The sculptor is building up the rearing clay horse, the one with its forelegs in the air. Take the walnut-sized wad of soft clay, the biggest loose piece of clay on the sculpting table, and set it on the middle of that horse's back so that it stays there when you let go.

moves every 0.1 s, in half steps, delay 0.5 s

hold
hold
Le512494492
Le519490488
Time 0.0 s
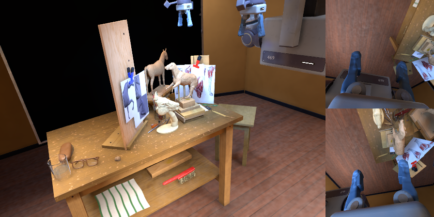C525 R524524534500600500451500587072e587481529 L573531447500600500451500587072e631485435

Le523488487
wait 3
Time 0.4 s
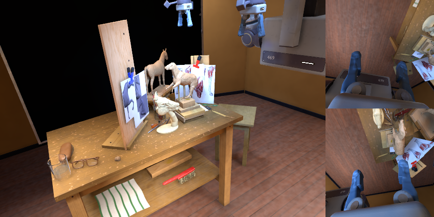C525 R524524534500600500451500587072e587481529 L573531447500600500451500587072e632485435

hold
B502500500
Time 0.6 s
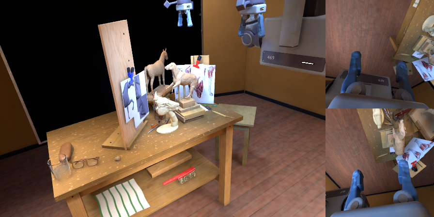C525 R524524534500600500451500587072e587481529 L573531447500600500451500587072e634484434

B511503500
B525507500
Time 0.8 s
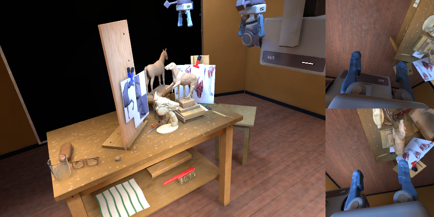C525 R524524534500600500451500587072e587481529 L573531447500600500451500587072e634484434

B538510500
B544510500
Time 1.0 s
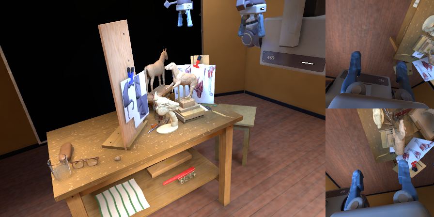C525 R524524534500600500451500587072e587481529 L573531447500600500451500587072e635484433

B539509500
B526506500
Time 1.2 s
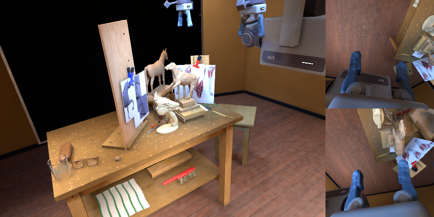C525 R524524533500600500451500587072e585481528 L573531447500600500451500587072e633484432

B510503500
B505502500
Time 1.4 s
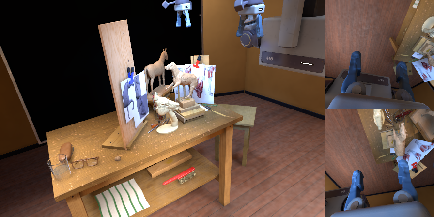C525 R521524530500600500451500587072e583481525 L570531444500600500451500587072e631484430

B511504500
B522506500
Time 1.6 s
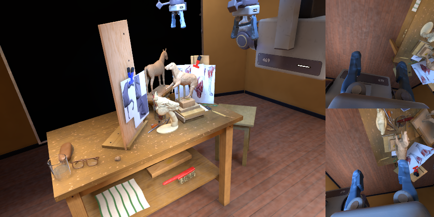C525 R513524523500600500451500587072e576481519 L562531437500600500451500587072e624484423

B532509500
B540511500
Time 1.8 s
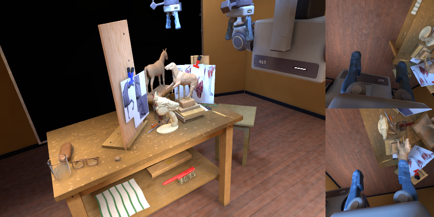C525 R507524518500600500451500587072e570481513 L557531432500600500451500587072e618484418

B547513500
B552515500
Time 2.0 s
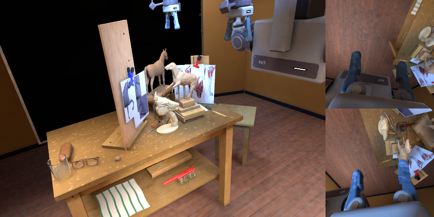C525 R508524518500600500451500587072e570481513 L557531432500600500451500587072e618484417

B557516500
B561517500
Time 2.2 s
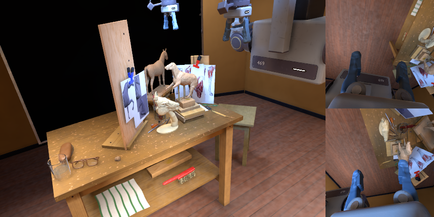C525 R503524513500600500451500587072e564481507 L552531427500600500451500587072e612484412

B564518500
B566519500
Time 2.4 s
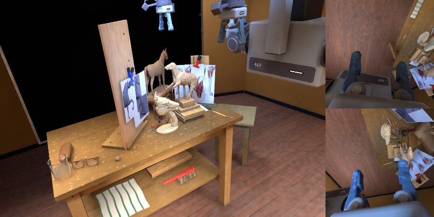C525 R496524507500600500451500587072e557481500 L546531420500600500451500587072e605484404

B566519499
B565518499
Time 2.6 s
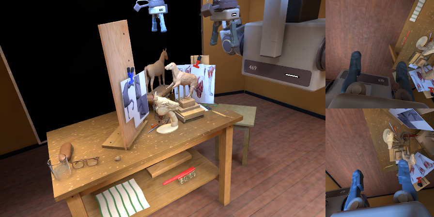C525 R487524498500600500451500587072e548481491 L537531411500600500451500587072e596484395

B563517500
B560517500
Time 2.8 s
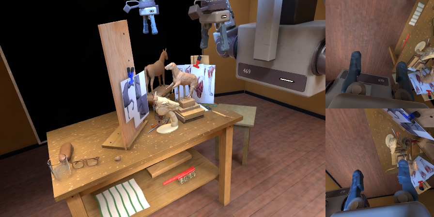C525 R480524490500600500451500587072e543481485 L529531404500600500451500587072e590484390

B555516500
B550514500
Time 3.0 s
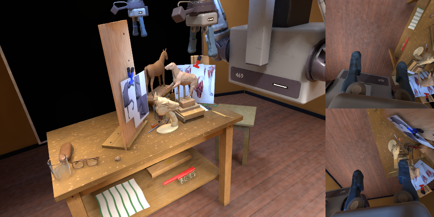C525 R469524479500600500451500587072e532481475 L519531393500600500451500587072e580484379

B544512500
B537510500
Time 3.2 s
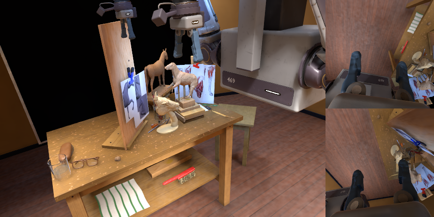C525 R459524469500600500451500587072e521481464 L508531383500600500451500587072e569484368

B529509500
B521506500
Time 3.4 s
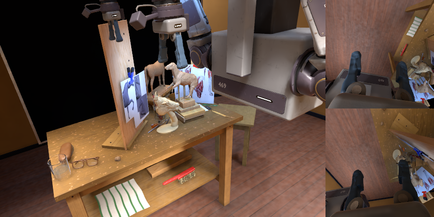C525 R446524457500600500451500587072e507481450 L496531370500600500451500587072e555484354

B512503500
hold
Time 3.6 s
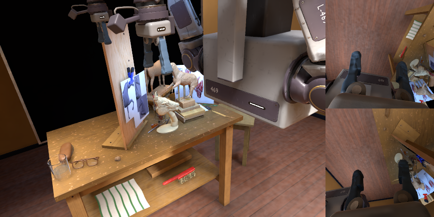C525 R438524449500600500451500587072e500481442 L488531363500600500451500587072e547484347

hold
hold
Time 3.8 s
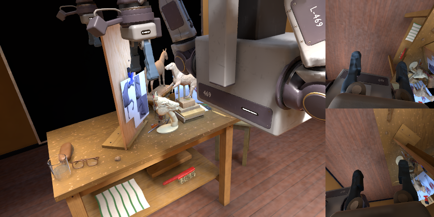C525 R433524443500600500451500587072e495481437 L482531357500600500451500587072e542484342

hold
hold
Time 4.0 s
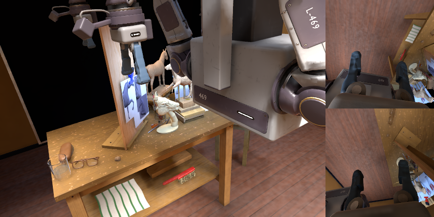C525 R430524440500600500451500587072e492481435 L479531354500600500451500587072e540484340

R500528503500500500476
R498560504500502500500
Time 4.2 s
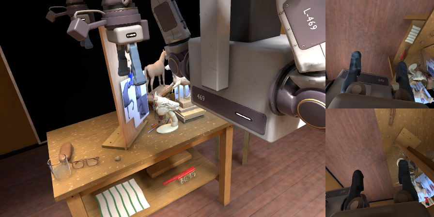C525 R430524440500600500451500587072e492481435 L479531354500600500451500587072e540484340

R498594507
R498612507500504500500
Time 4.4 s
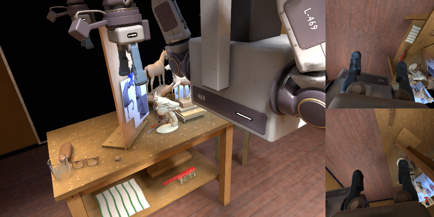C525 R430524440500600500451500587072e492481435 L479531354500600500451500587072e540484340

R500622508
R498626510501504501500
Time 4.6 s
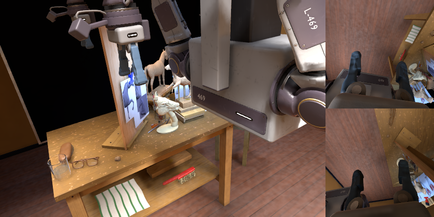C525 R430525440500600500451500587071e492481434 L479531354500600500451500587072e540484340

R498626510501504501500
R498628510501504501500
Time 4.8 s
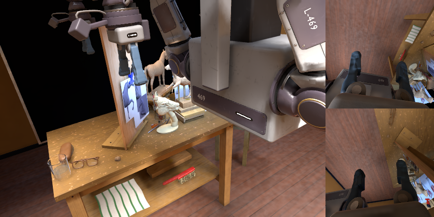C525 R429533441500600500452500588057e490482428 L479531354500600500451500587072e540484340

R498628510501504501500
R498628510
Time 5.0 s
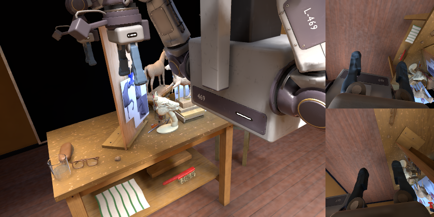C525 R429541441500600500452501588048e489483425 L479531354500600500451500587072e540484340

R498628510500504500500
R499628511
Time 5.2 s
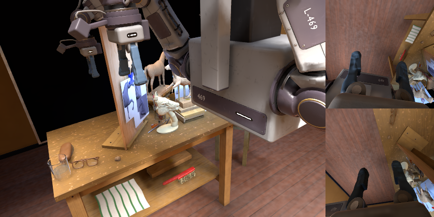C525 R429555442500600500454501589048e482487416 L479531354500600500451500587072e540484340

R499628511501504501500
R498628513501504501500
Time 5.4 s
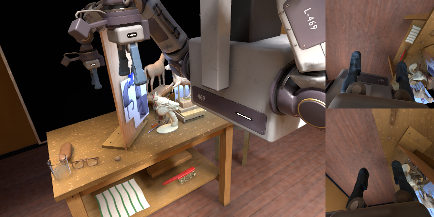C525 R429567443500600500455500589048e477491414 L479531354500600500451500587072e540484340

R498628515501504501500
R498628518500504500500e441584518
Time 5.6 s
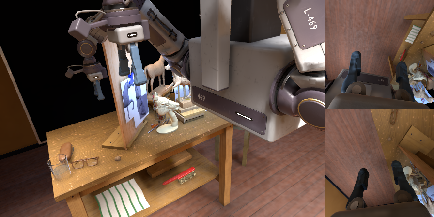C525 R428575444500600500455500589048e475493413 L479531354500600500451500587072e540484340

R496628520501504501500
R496626522500504503500
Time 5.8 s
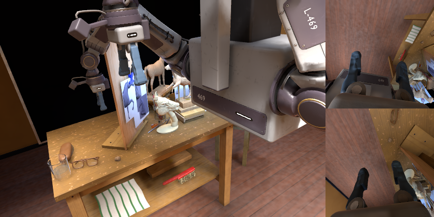C525 R428587445501600500456501590048e469498413 L479531354500600500451500587072e540484340

R494626527500504503500
R494624529
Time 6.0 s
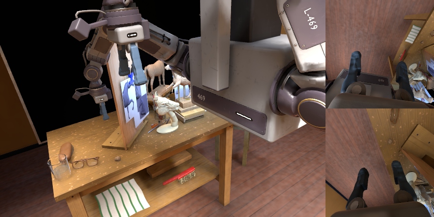C525 R428598446501600500457500590048e463504414 L479531354500600500451500587072e540484340

R494614529499504501500
R494600529
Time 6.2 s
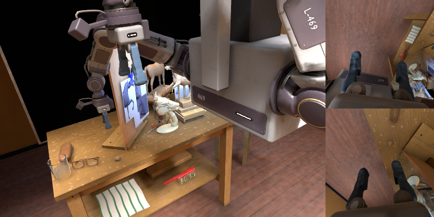C525 R428609448501600500458500591048e458511416 L479531354500600500451500587072e540484340

R496578525500504503500
R495558518
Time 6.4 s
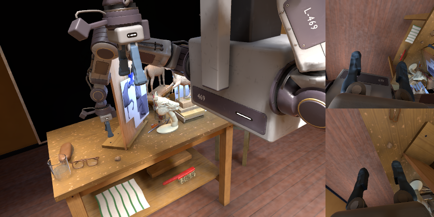C525 R427620450501600500459500591048e453519418 L479531354500600500451500587072e540483340

R498534510
hold
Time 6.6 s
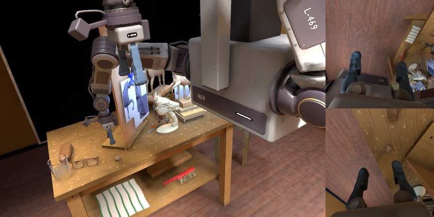C525 R427634453501600500460500592048e449532423 L479531354500600500451500587072e540483340

hold
hold
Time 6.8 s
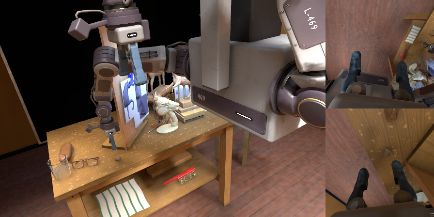C525 R426642456501600500461500592048e448539427 L479531354500600500451500587072e540483340

R498518507500502500500
R499538514
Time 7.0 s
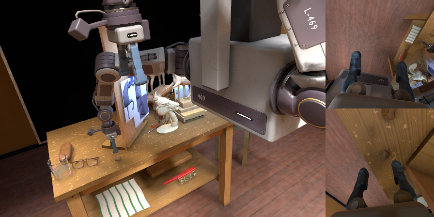C525 R426645456500600500462500592048e447541428 L479531354500600500451500587072e540483340

R500554518500504500500
R500560518
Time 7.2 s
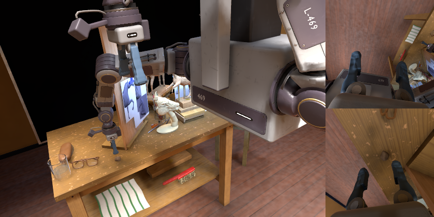C525 R426646457500600500462500592048e447543429 L479531354500600500451500587072e540483340

R499556511500502500500
R500548506
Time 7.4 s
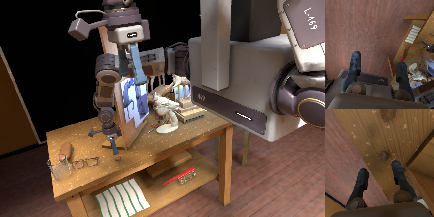C525 R426646457500600500462500592048e447543429 L479531354500600500451500587072e540483340

R500536503
R500526503
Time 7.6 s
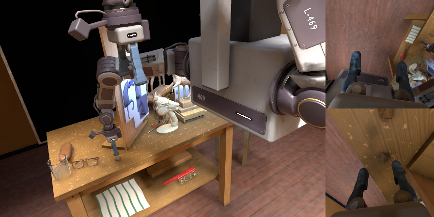C525 R426651459500600500463500593048e447548432 L479531354500600500451500587072e540483340

R500514500
hold
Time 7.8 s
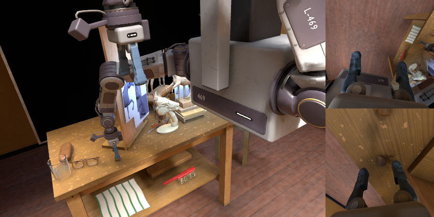C525 R426656460500600500464500593048e448550433 L479531354500600500451500587072e540483340

hold
R500500500
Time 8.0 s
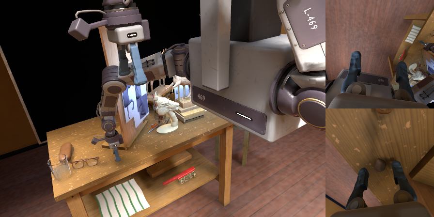C525 R426660460501600500464500593048e448555435 L479531354500600500451500587072e540483340

hold
R500500500500500500476
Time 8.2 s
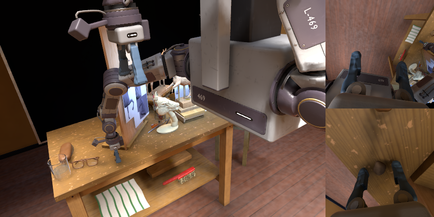C525 R426662460500600500464500593048e449557436 L479531354500600500451500587072e540483340

hold
R500502500
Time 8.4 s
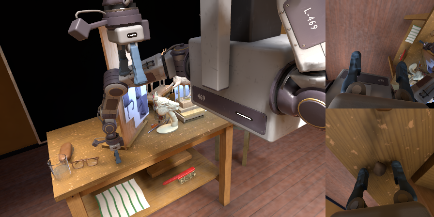C525 R426662460500600500464500593048e449558436 L479531354500600500451500587072e540483340

hold
hold
hold
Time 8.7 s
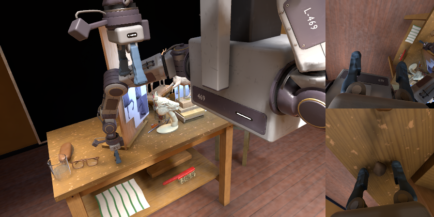C525 R426662460500600500464500593048e449558436 L479531354500600500451500587072e540483340

hold
hold
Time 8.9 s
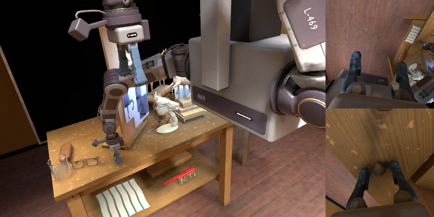C525 R426662460500600500464500593039e449558436 L479531354500600500451500587072e540483340

R500472500
R500442497
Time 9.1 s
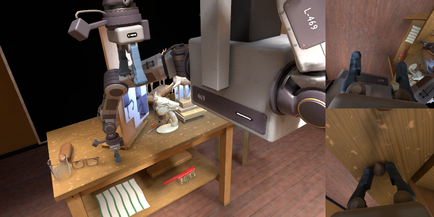C525 R426662460500600500464500593024e449558436 L479531354500600500451500587072e540483340

R503410492
R505392485
R508384476e500398452
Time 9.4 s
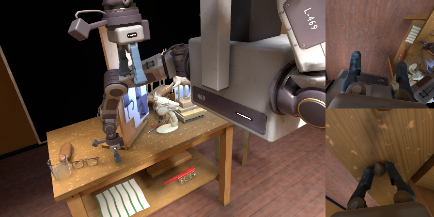C525 R426662460500600500464500593024e449558436 L479531354500600500451500587072e540483340

R510382467e509398444
R515386454
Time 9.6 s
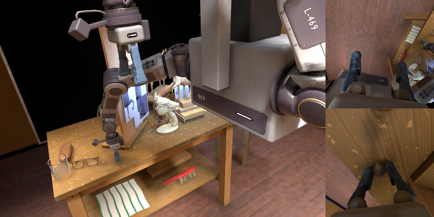C525 R426660460500600500464500593024e449557436 L479531354500600500451500587072e540483340

R517388444
R519392440
